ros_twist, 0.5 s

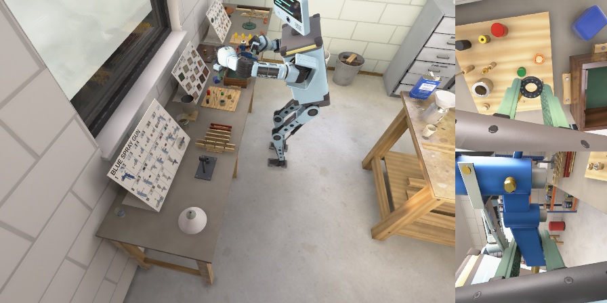R 360 -53 1046, -7 99 -7, 25 -5 -97, 28. L 576 86 952, 1 0 -100, -40 -92 0, 30. Base. Camera 255 1608 2079, 10 -60 -79, -98 -18 1

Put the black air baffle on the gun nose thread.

right_twist: {linear: {x: 0.000, y: 0.000, z: 0.000}, angular: {x: 0.00, y: 0.00, z: 0.00}}
right_gripper: {position: 0.000}
left_twist: {linear: {x: -0.080, y: -0.109, z: 0.196}, angular: {x: -0.01, y: 0.01, z: 0.36}}
left_gripper: {position: 0.024}
cmd_vel: {linear: {x: 0.000, y: 0.000}, angular: {z: 0.000}}
